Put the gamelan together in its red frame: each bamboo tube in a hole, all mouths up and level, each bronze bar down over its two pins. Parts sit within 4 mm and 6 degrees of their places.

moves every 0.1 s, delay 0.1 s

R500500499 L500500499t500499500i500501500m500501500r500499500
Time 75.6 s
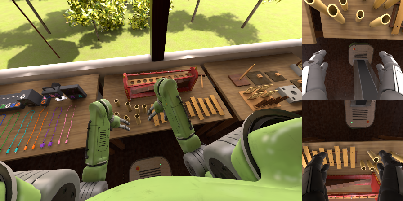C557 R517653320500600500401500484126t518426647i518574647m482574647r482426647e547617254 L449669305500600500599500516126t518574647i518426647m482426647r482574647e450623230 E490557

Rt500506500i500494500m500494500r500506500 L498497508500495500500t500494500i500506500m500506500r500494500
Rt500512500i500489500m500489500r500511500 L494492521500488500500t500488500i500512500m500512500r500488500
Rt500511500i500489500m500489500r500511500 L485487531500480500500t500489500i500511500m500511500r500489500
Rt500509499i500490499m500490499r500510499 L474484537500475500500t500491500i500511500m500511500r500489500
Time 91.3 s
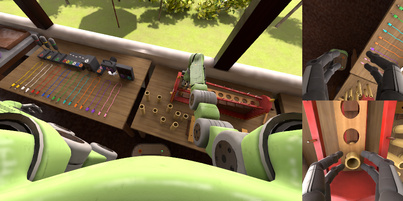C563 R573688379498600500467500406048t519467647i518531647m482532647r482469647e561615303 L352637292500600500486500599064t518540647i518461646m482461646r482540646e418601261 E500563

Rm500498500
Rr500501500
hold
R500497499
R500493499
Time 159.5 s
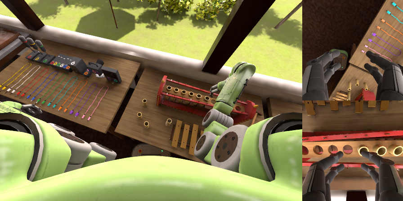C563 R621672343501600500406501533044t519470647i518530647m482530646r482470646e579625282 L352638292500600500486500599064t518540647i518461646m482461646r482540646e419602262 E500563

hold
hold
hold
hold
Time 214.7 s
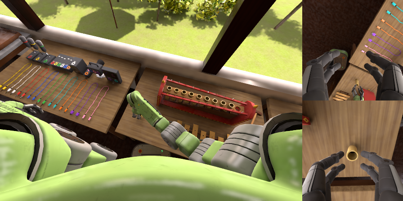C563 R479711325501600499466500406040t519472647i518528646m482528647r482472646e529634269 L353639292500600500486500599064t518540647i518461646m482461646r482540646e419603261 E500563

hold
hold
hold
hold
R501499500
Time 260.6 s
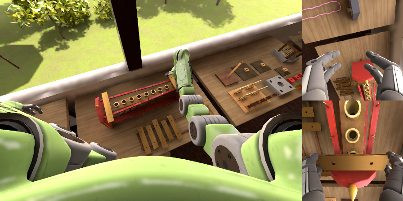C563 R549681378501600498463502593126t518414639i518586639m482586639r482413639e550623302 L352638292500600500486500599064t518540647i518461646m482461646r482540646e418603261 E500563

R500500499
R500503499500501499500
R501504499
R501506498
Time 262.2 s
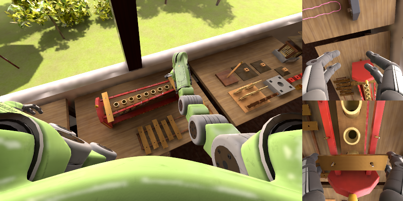C563 R549686379503600498464502593126t518412638i518588638m482588638r482412638e550623302 L352638292500600500486500599064t518540647i518461646m482461646r482540646e418603261 E500563

Rt500498498i500502498m500502498r500498498
Rt500494495i500506496m500506496r500494496
Ri500506497m500506497
hold
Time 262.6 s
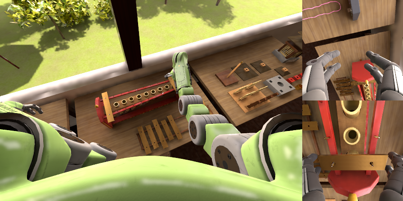C563 R549686379503600498464502593126t518408634i518592635m482592635r482408635e550623302 L352638292500600500486500599064t518540647i518461646m482461646r482540646e418603261 E500563

Ri500502499m500502499r500498499
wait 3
R501497499
R501493499
R501485499
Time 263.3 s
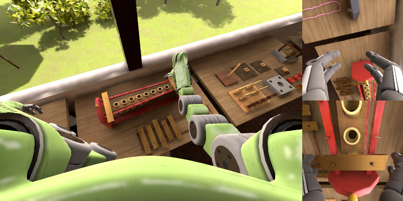C563 R549685379503600498464502593126t518405632i518595633m482595634r482405633e550623302 L352638292500600500486500599064t518540647i518461646m482461646r482540646e418603261 E500563

R501477498
R501472498
R501472499
R501478499
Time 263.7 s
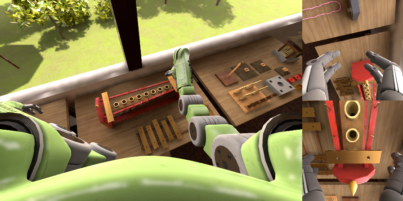C563 R549675379503600499464502593126t518405632i518595633m482595634r482405633e550622303 L352638292500600500486500599064t518540647i518461646m482461646r482540646e418603261 E500563

R500485499
hold
R501497499
hold
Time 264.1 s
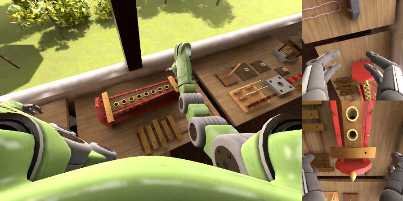C563 R549670379503600498464502593126t518405632i518595633m482595634r482405633e550620303 L352638292500600500486500599064t518540647i518461646m482461646r482540646e418603261 E500563

hold
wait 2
Rt500501501i500499501r500501501
Rt500505505i500494504m500495504r500506504
Rt500513510i500487509m500487509r500513509
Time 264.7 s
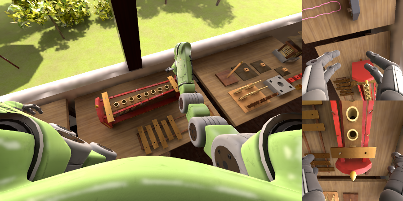C563 R549670379503600498464502593126t518407634i518593635m482594634r482406634e550620303 L352638292500600500486500599064t518540647i518461646m482461646r482540646e418603261 E500563

Rt500518511i500482511m500482511r500518511
Rt500515509i500485509m500484509r500516509
hold
hold
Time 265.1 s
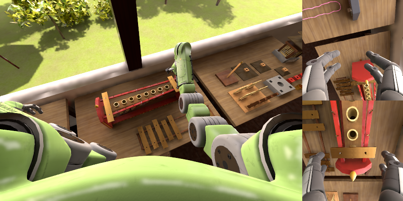C563 R549670379503600498464502593126t518425646i518576646m482576645r482425645e550620303 L352638292500600500486500599064t518540647i518461646m482461646r482540646e418603261 E500563

Ri500498501
hold
R499499492500496500500t500505500i500493501m500493501r500507501
R495498480500490500500t500511500i500488501m500488501r500513501
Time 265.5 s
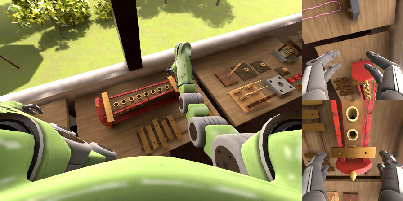C563 R549670377503600498462502592126t518428647i518572647m482572647r482428646e549621302 L352638292500600500486500599064t518540647i518461646m482461646r482540646e418603261 E500563

R491498467500484500500t500511500i500488500m500488500r500513500
R488498456500479501500t500509499i500490499m500490499r500511499
R486500450500476501500t500506499i500490499m500490499r500511499
R485504449499475501500t500505500i500489500m500489500r500512500
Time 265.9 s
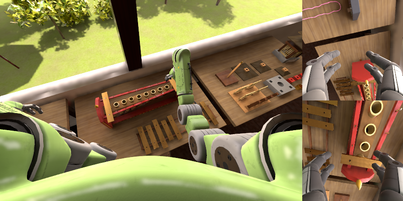C563 R543669361502600500437501578099t518441646i518557647m482557646r482445646e548629287 L352638292500600500486500599064t518540647i518461646m482461646r482540646e418603261 E500563

R485509449499474500500t500506500i500488500m500488500r500513500
R485513450499474500500t500507500i500488500m500487500r500512500
R485517451499475501500t500508500i500490500m500495500r500505500
R486520452499476501500t500509500i500495500m500495500r500504500
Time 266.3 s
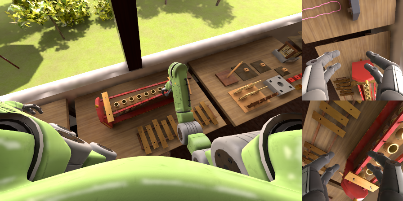C563 R536674340502600501412501548077t518450647i518543647m482543646r482458646e547636267 L352638292500600500486500599064t518540647i518461646m482461646r482540646e418603262 E500563

R487523453499477500500t500509500i500497500m500497500e505508457
R487526455499478500500t500499500i500497500m500496500r500504500e507507457
R488529457499479501500t500504500i500489499m500488499r500511499e509507460
R489532459499480501500i500500499m500499500r500500501
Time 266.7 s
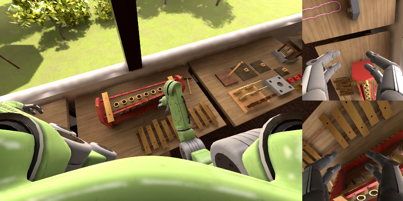C563 R530686321501600501401501516066t518455647i518537647m482538646r482463646e550640248 L352639292500600500486500599064t518540647i518461646m482461646r482540646e418604262 E500563

R489534461499481501500t500508499i500494499m500493499r500506499
R489536462500482501500t500502500i500505500m500505500r500495500
R490538464500482501500
R490539465500483501500i500505501m500505501
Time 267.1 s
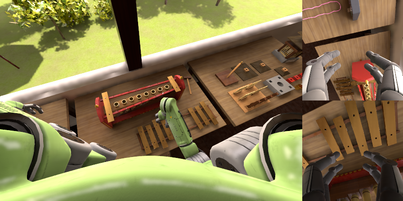C563 R524702304501600500401501488061t518461646i518538646m482538646r482463646e556642234 L352638292500600500486500599064t518540647i518461646m482461646r482540646e418603262 E500563

R491540467500484501500
R492540470500485501500
R494536477500489501500
R497528486500493501500
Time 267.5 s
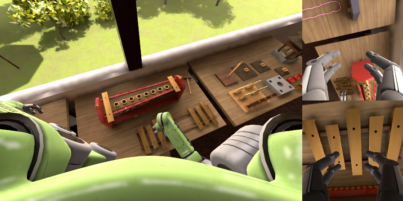C563 R520719292500600500406500467064t518460647i518540647m482540647r482461646e561643228 L352638292500600500486500599064t518540647i518461646m482461646r482540646e418603262 E500563

R499518493
R500508497
hold
hold
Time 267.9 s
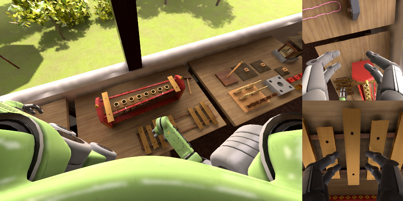C563 R520723290500600500406500465064t518460647i518540647m482540647r482461646e562643228 L352638292500600500486500599064t518540647i518461646m482461646r482540646e418604262 E500563

hold
hold
R501500500
R501500501
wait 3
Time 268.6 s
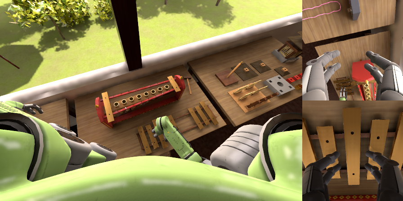C563 R520723291500600500406500465064t518460647i518540647m482540647r482461646e562643228 L352638292500600500486500599064t518540647i518461646m482461646r482540646e418603262 E500563

R501509499t500506500i500494500m500494500r500505501
R500517499t500511500i500489500m500489500r500511501
R500516499t500512500i500488500m500488500r500512500
R501511499t500511500i500488500m500488500r500512500
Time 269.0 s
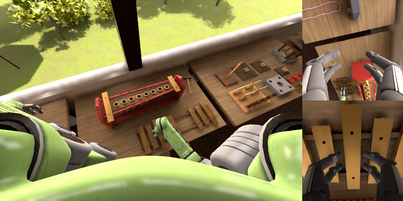C563 R520729290500600500406500465045t518470647i518531647m482531647r482469647e561644229 L352638292500600500486500599064t518540647i518461646m482461646r482540646e418603262 E500563

Rt500504499i500494499m500494499r500506499
Rt500508497i500488496m500487496r500512496
Rt500514495i500480493m500479493r500520493
Rt500515495i500479493m500479493r500521493
Rt500514496
hold
R501492500
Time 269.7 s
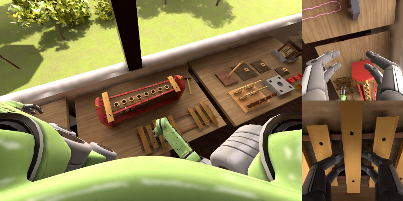C563 R520730290500600500406500465036t518474646i518527646m482527646r482474646e561644229 L352638292500600500486500599064t518540647i518461646m482461646r482540646e418603262 E500563

R501484500
R500476500
R500473499
R500481499
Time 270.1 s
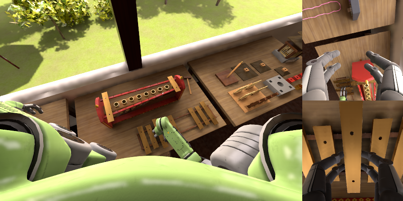C563 R520723290500600500406500465036t518474646i518527646m482527646r482474646e562643228 L352638292500600500486500599064t518540647i518461646m482461646r482540646e418603262 E500563

hold
hold
hold
R497481502
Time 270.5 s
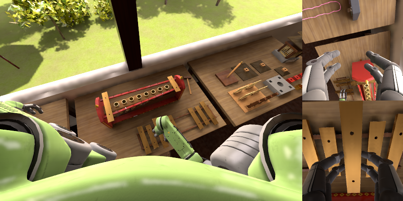C563 R520721290500600500406500465036t518474646i518527646m482527646r482474646e562643228 L352638292500600500486500599064t518540647i518461646m482461646r482540646e418603262 E500563

R493463504
R489452506
R487448506
R482446509
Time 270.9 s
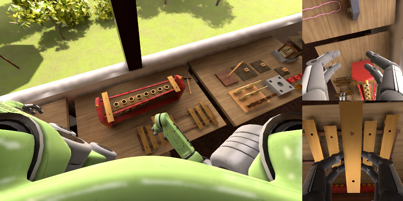C563 R516705292500600500406500465036t518474646i518527646m482527646r482474646e561642230 L352638292500600500486500599064t518540647i518461646m482461646r482540646e418603262 E500563

R478449512
R471454515
R465459518
R461465521
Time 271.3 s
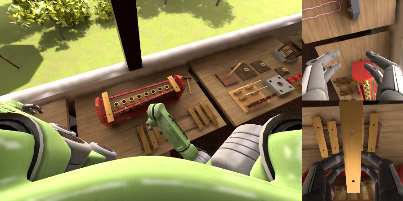C563 R505685298500600500406500465036t518474646i518527646m482527646r482474646e552639243 L352638292500600500486500599064t518540647i518461646m482461646r482540646e418603262 E500563

R458472523
R455478523
R454482524
R453487524
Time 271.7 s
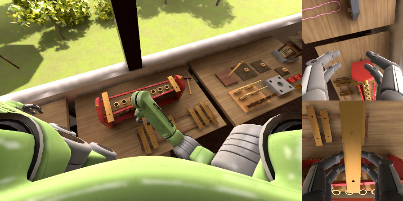C563 R486675309500600500406500465036t518474646i518527646m482527646r482474646e536635259 L353638292500600500486500599064t518540647i518461646m482461646r482540646e418603262 E500563

R453490525
R453493525
R452496525
R452499525
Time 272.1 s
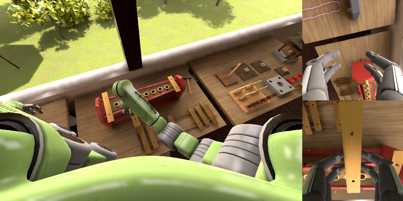C563 R468672319501600499406501465036t518474646i518527646m482527646r482474646e523630269 L353638292500600500486500599064t518540647i518461646m482461646r482540646e418603261 E500563

R453500526
R454502525
R457504523
R469507516
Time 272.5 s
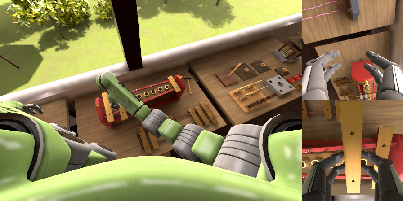C563 R445674332501600499406501465036t518474646i518527646m482527646r482474646e502616284 L353638292500600500486500599064t518540647i518461646m482461646r482540646e419603261 E500563

R482509509
R493506503
hold
hold
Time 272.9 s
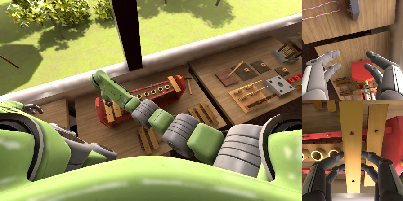C563 R438678336501600499406500465036t518474646i518527646m482527646r482474646e499611287 L353638292500600500486500599064t518540647i518461646m482461646r482540646e419603261 E500563

hold
R501503499
R501508499500499500500
R501511498
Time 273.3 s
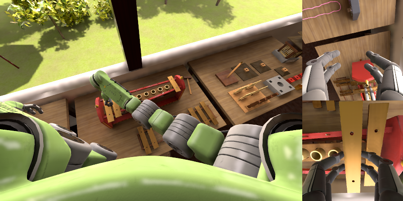C563 R438680336500600500406500465036t518474646i518527646m482527646r482474646e498611287 L353638292500600500486500599064t518540647i518461646m482461646r482540646e419603261 E500563

R501510499
R502506499
hold
hold
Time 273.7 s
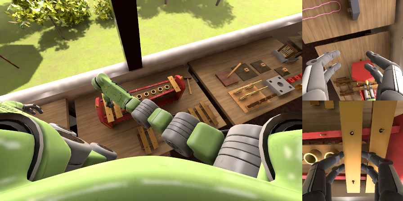C563 R438684336500600500407500464036t518474646i518526646m482526646r482474646e498611287 L353638292500600500486500599064t518540647i518461646m482461646r482540646e419603261 E500563

hold
hold
hold
R501498498t500507498i500490497m500490497r500510497
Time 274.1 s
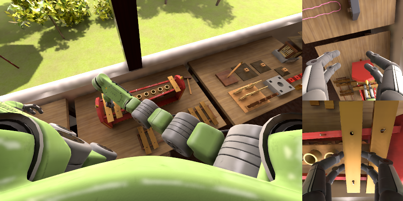C563 R438684336500600500407500464037t518474646i518526646m482526646r482474646e498611287 L353638292500600500486500599064t518540647i518461646m482461646r482540646e419603261 E500563

R501497498t500501500i500499500m500499500r500501500
R501496498t500499500i500501500m500501500r500499500
R501493498t500499500i500502500m500502500r500499500
R504485498t500499500i500502500m500502500r500499500
R510479498t500498500i500503500m500503500r500498500
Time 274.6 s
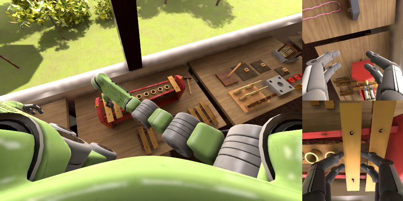C563 R438680336500600500407500464041t518471646i518529646m482528646r482471647e499612287 L353638292500600500486500599064t518540647i518461646m482461646r482540646e419603261 E500563

R525479499t500492500i500508500m500508500r500492500
R541481499t500490500i500510500m500511500r500489500
R551486499t500492500
R555490499i500505500
